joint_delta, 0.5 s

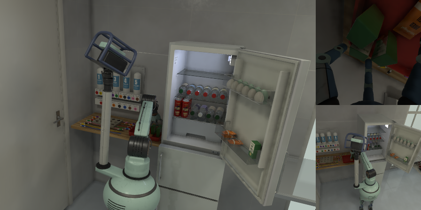R joints -22 53 62 -21 36 -63, 720 245 88, 48 0 -88, -13 99 -7, 106, tips 0 -64 147, 97 56 127, -7 4 147. Torso joints 317. Base. Camera -1060 -616 925, 85 42 -31, 46 -89 7

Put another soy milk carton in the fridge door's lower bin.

R503508508494483505499t500500500i500500500m500500500 B500500500
